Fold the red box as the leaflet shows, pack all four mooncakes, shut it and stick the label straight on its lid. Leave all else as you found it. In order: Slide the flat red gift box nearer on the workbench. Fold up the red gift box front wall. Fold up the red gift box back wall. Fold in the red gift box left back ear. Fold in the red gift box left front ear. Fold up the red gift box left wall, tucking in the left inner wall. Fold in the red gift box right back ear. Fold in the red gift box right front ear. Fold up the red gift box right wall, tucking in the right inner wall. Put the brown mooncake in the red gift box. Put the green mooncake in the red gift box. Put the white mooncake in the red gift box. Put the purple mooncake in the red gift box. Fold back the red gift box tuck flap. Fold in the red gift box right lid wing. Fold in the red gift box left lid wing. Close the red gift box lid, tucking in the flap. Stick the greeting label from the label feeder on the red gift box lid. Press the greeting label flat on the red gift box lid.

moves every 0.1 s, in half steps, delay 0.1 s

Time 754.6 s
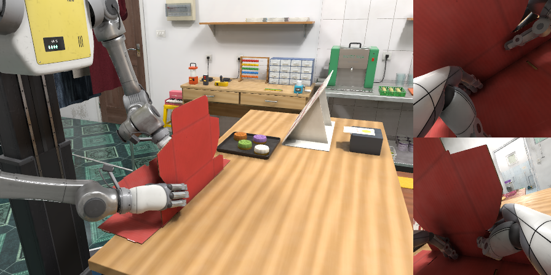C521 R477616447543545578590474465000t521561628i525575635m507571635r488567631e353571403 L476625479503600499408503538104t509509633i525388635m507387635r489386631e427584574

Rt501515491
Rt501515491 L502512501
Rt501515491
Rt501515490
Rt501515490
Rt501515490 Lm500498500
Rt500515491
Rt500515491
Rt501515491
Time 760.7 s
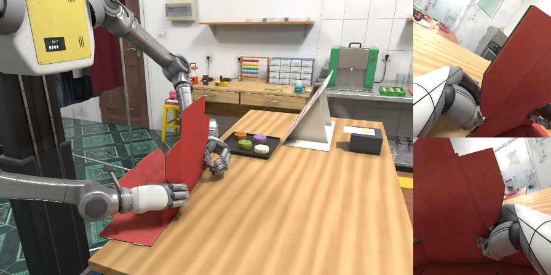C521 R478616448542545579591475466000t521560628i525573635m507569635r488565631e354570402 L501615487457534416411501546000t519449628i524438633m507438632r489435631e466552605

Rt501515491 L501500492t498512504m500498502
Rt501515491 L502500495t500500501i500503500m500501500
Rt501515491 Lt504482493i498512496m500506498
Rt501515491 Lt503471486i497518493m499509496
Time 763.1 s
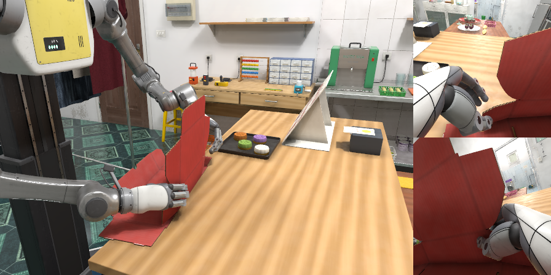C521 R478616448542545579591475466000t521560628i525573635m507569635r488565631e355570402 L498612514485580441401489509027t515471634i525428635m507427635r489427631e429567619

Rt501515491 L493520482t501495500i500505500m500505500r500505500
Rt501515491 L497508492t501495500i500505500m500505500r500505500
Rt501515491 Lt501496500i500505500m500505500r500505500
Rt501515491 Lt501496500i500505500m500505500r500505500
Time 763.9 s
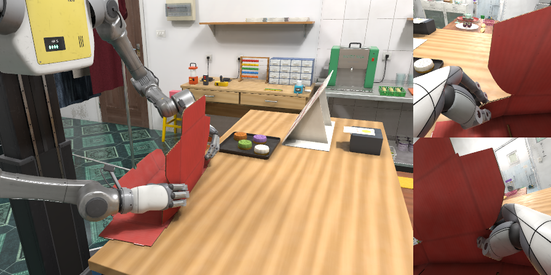C521 R478616448542546579591475466000t521560628i525573635m507569635r488565631e355570402 L497616511485579441401489510003t517460634i525441636m507440635r489440632e428570615

Rt501515491 Lt500498500i499503499m500501500r500505500
Rt501515491 Lt502484494i497510496m500503498r500505500
Rt501515491 Lt503471486i496516492m499506495
Rt501515491 Lt504464481i496520490m499509495r500506497
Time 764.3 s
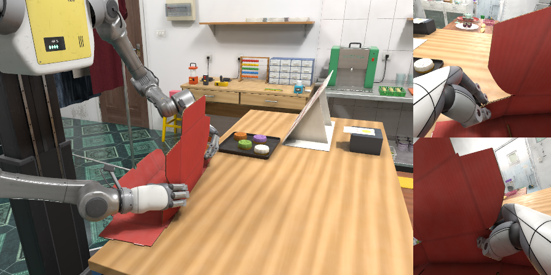C521 R478616448542546579591475466000t521560628i525573635m507569635r488565631e355570402 L497616511485579441401489510000t517458634i524443636m507443635r489445632e428570615

Rt501515491 Lt504466482r500508496
Rt501515491 L494498499501492498500t504466482i497520490
Rt501515491 L485498500503482499500t504466482r500507497
Rt501515491 L477496498503474499500t504466482
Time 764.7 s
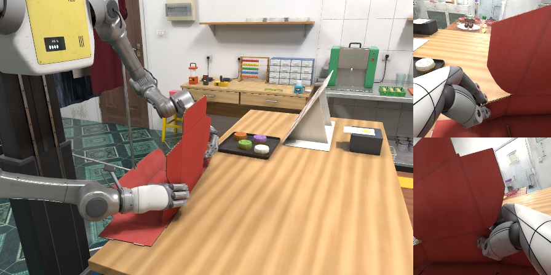C521 R478616448542546579591475466000t521560628i524573635m507569635r488564631e355570402 L496616510488580441401489506000t517457634i524444635m506444634r488445632e426571614

Rt501515491 L473496497504468500500t504466482
Rt501515491 L470496493504464500500t503466483
Rt501515491 L469496491504460500500t503466483e423538431
Rt501515491 L469496486503460497500t503466483e426534424
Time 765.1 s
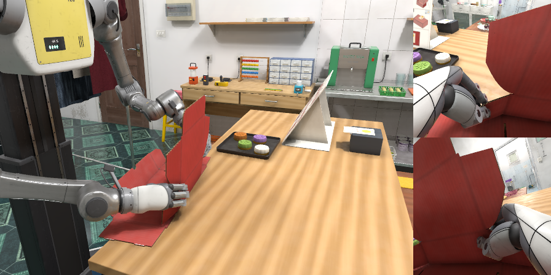C521 R478616448542546579591475466000t521560628i524573635m507569635r488565631e355570401 L492615510502582442402490482000t517457634i524443635m506444634r488446632e411579604

Rt501515491 L470498483503460497500t503466482e430528417
Rt501515491 L472498479504460500500t503466483e441522415
Rt501515491 L474498475504460500500t503466483i496522490e470514430
Rt501515491 L475498473504460500500t503466483m500507497e498510449
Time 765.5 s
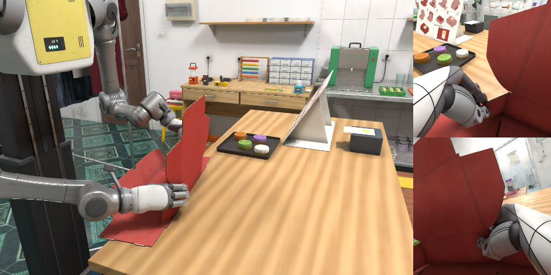C521 R478616448542546579591475466000t521560628i524573635m507569635r488565631e355570401 L487615508519583448412492454000t517457634i524443636m506445634r488448631e397585588

Rt501515491 L477498472505462498500t502466483e518510455
Rt501515491 L480498467504462500500t502466483r501502499e530510452
Rt501515491 L482498466504464500500t502466482i494522489e538508449
Rt501515491 L488498473503476499500t502466483e530504461
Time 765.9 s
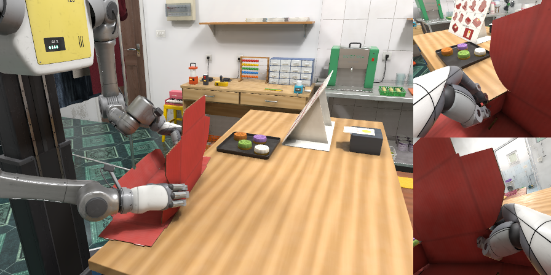C521 R478616447542546578591475466000t521560628i524573635m507569635r488564631e354570401 L483615503534584459429494429000t517457634i526442637m506445634r489449630e398587578

Rt501515491 L494500484t502466483i494523489r500501500e517502481
Rt501515491 L496500489500500500500t502467483m499506497e507500494
Rt501515491 Lt502467483
Rt501515491 Lt502467483
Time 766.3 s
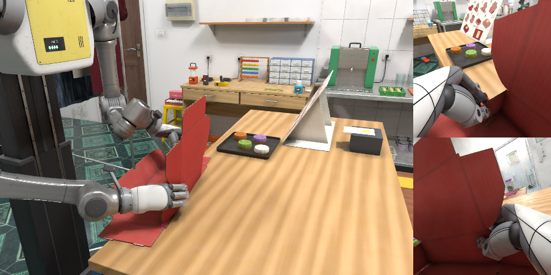C521 R478616447542546578591475466000t521560628i524573635m507569635r488564631e354570401 L482615502539585463436496423000t517457634i525441636m506445634r489450630e402587573

Rt501515491 Lt502467483
R492514503t501515491 L495504496498504495500t502467483
R489512504t501515491 L492512499497504488500t502467483e504498530
R488512503t501515491 L487518501496504485500t502467483i495524489e511496540
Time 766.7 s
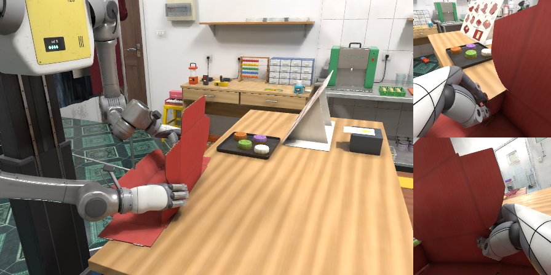C521 R477616447542546578591475466000t521560628i524573635m507569635r488565631e354570402 L482615502541583463436497423000t517456634i525441636m506445634r489450630e401587574

R488510503t501515491 L487520501494504484500t502467483e512496538
R492508503t501516490r500495498 L495520498494506489500t502467482i495524488e510496526
R497506501500502504500t501517490i498482494 L504516495498506495500t502467483i495526487e511498514
R503504499500504504500t501517490 L512512492500506500500t501467482i496524488e515498505
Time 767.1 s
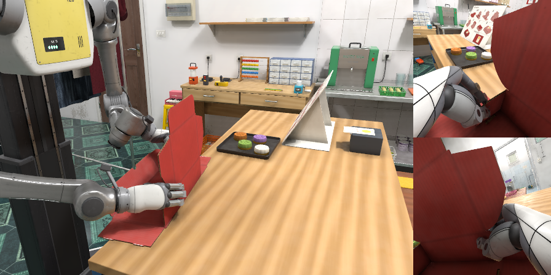C521 R476616448542546578590475466000t520559628i525572635m507569635r488567631e352570402 L480617502549577459435501424000t517457634i525441636m506445634r489450630e403586580

R505506498500506504500t501517489 L517512490501508503500t501467483m500505498
R510506498499506502500t501518489r501494498 L522512490501510503500t501467483
R512506499499506502500t501518489 L524512491501510503500t501467483i496525488
R512506499500506504500t501518490 L526512492501508503500t501467483
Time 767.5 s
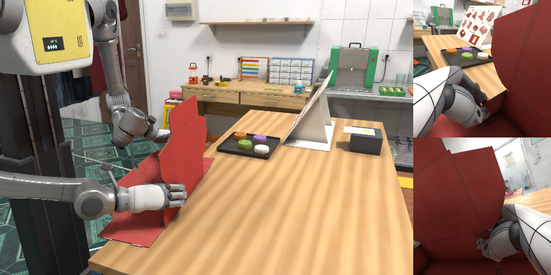C521 R477616447545546577589475463000t520558628i524571635m507569635r488567631e352572404 L484617501548577458432501426000t517457634i524442636m506445634r489450630e406586581

R511506500500508504500t501518490 L526512492499508502500t501467483e512500497
R511506500t501518489 L524512491500510500500t501467483e510500498
R510506502499506502500t501518489i499484495 L521512492502508501500t501467483
R511506500499506502500t501518489 L519512491501508503500t501467483
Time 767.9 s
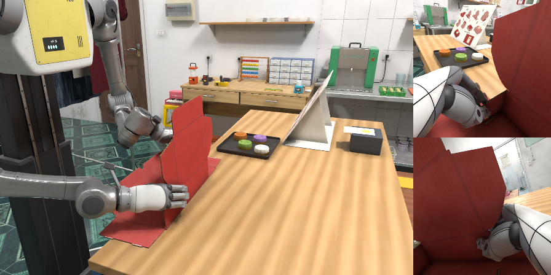C521 R479616446548546575588475459000t520558628i524571635m507569635r489567631e351574408 L488617500546577456429502429000t517457634i524442636m506445634r489450630e408586581

R510506502t501518489 L516512494t501467483
R505508502501502503500t502518489 L511512496500504500500t500467483i496524489
R502512505t502518489 L506512496499504497500t500467483
R499514506t502518489 L502510496t500467483i495526488
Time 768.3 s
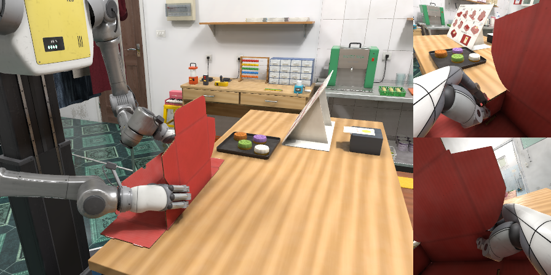C521 R480616445550545574587475457000t520558628i525571635m507569635r489567631e351575410 L490617499546576455428502431000t517457634i524442636m506445634r489450630e410586581

R499516506t502518490 L502508496t500467483i496526487m500504498r499500500
Rt502518490 L502506496500502500500t500467483i495525488
Rt501517490i497481494r500495498 Lt500467483i495524488
R499516506t501517490 Lt500467483
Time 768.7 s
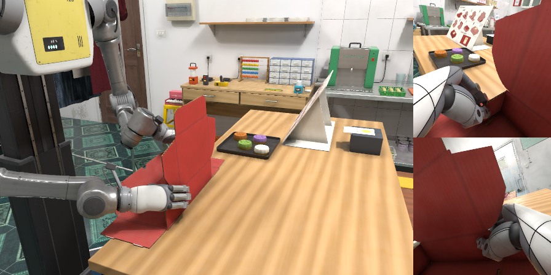C521 R480616445550545574586474457000t520559628i525572635m507569635r489567631e351576411 L490617499547576454428502431000t517457634i525442636m506445634r488449631e410586582

Rt501517490 Lt500467483
Rt501517490 Lt499470486i495522490
R498516505t501517490 L502504496t499486495i498510496m500502499
R495516507t501517490 Lt500501500i501500500m500499500
R494516508t501516490r500495499 L504502500i500499500r500499500
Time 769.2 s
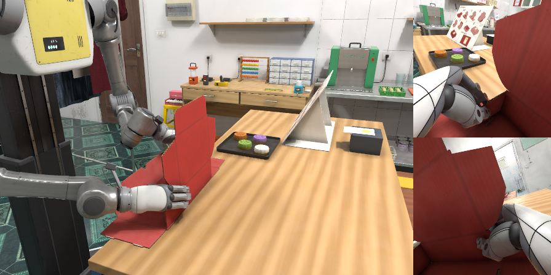C521 R480616445550545574586474457000t520559628i524572635m507569635r489567631e351576411 L490617499546576454428502431000t517458634i525441636m506445634r488449631e410586582

Rt501516490 L507498505i500499500m500499500
Rt501516490 L510486511t500500499m500499500r500498500
Rt501516491 L513468515t500501500i500499500m500498500r500497500
Rt501516491 L516454522497512501500t499504499i500494499m500494500r500491501e521492536
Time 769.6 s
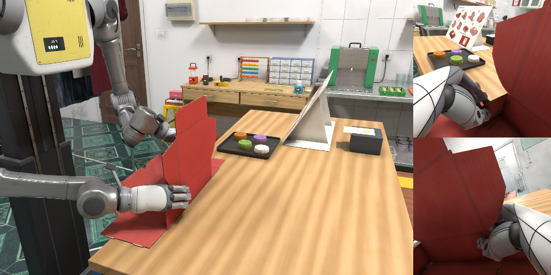C521 R480616445550545573586474457000t521560628i524572635m507570635r488567631e350576411 L492615500546576454427502432002t517460634i525440636m506443634r488447631e410585583

Rt501516491 L518446530494524499500t499509500i500491500m500490501r500486500e532480571
Rt501516490 L521456542488532497500t498511500i500490499m500488501r501484500
Rt501516490 L523474552482534496500t498511501i499490500m500488501r501486500
Rt501516490 L528490551478534495500t498510500i499490499m501488500r500489500
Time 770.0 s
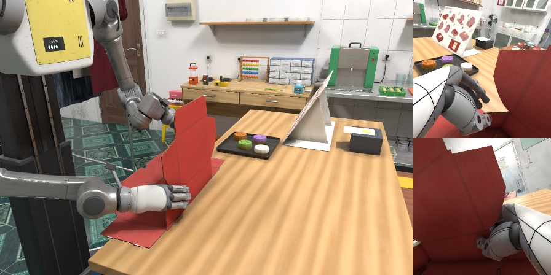C521 R480616445550545573586474457000t521560628i524572635m507570635r488567632e350576411 L496605507537572442416499445023t515470634i525430636m506432635r488431631e415582596

Rt501516491 L534498548476532494500t499509500i500491500m501490500r500490500
Rt501516491 L541506540476532494500t499505500
Rt501516491 L548510530476532494500m500497500e531456559
Rt501516490 L551518518476532494500i500499500
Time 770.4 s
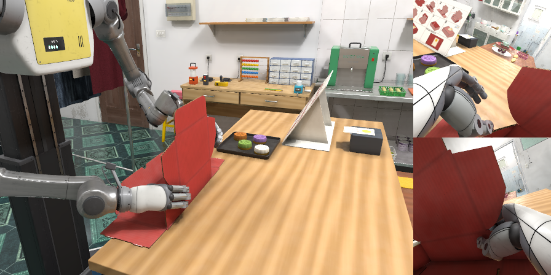C521 R480616446551545573586474457000t521559628i524572635m507570635r488567632e350576411 L503605514524560424406496467043t514479634i525420635m507420635r489419631e419572616

Rt501516490 L552524505478534495500
Rt501516490 L544530493478534495500
Rt501516491 L536534483478532495500
Rt501516491 L519536476476530494500
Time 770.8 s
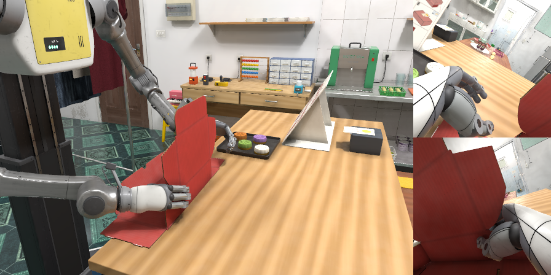C521 R480616446550545573586474456000t521560628i524572635m507570635r488567632e350576411 L512610514505547412400496492044t514479634i525419635m507419635r489419631e425568618

Rt501516491r500494498 L504536471478530495500
Rt501516490 L495526476485522495500
Rt501516490
Rt501516490
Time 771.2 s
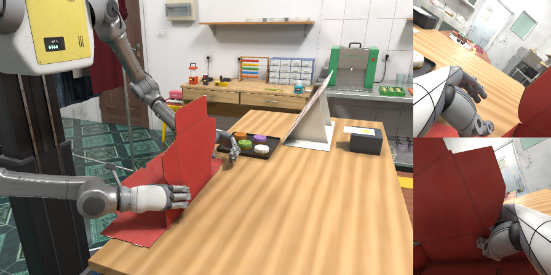C521 R480616446550545573586474457000t521560628i524572635m507570635r488567631e350576411 L513615508490534407401500511044t514479634i525419635m507419635r489419631e427574608

Rt501516490
Rt501516491
Rt501516491 L483500495500502500500
Rt501516491 L459498489500506500500
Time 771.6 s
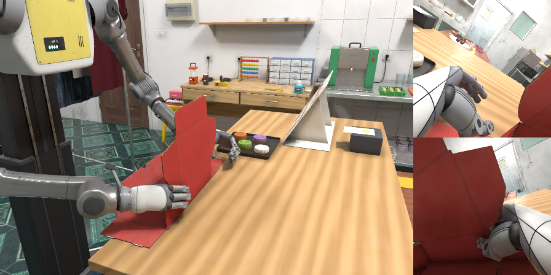C521 R480616446550545573586474457000t521560628i524572635m507570635r488567631e350576411 L513615508490535407401500511044t514479634i525419635m507419635r489419631e427574607

Rt501516490 L450498480500510500500
Rt501516490 L456498472499512502500t500499500i500501500m500501500
Rt501516490 L469498462499516502500t500497500i500502500r500502500
Rt501516491 L477498457500518500500t501492499i500504500m500502500r500503500
